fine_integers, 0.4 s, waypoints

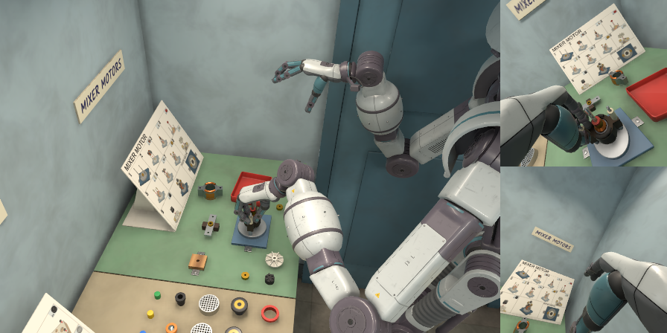R 628 -8 423, 54 21 -81, 82 9 57, 119, tips 21 -14 152, 30 130 154, 6 130 154. L 606 277 106, 5 2 -100, -92 -39 -5, 3, tips 21 -45 153, 34 -69 155, 9 -70 155. Base. Camera 86 1158 1156, 40 -66 -63, -85 -52 1
62776,-786,42269,17874,20822,7767,11900,2133,-1364,15189,2989,12975,15354,576,13039,15447,60574,27658,10595,-25818,17088,-459,318,2146,-4547,15338,3385,-6855,15505,861,-6956,15482,0,0,0

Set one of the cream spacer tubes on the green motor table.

62767,-794,42285,17873,20821,7770,11900,2125,-1353,15192,2996,12954,15362,572,13023,15453,60553,27673,14078,-25817,17088,-460,0,2204,-5053,15262,3303,-6556,15440,861,-6630,15377,-2,9,0
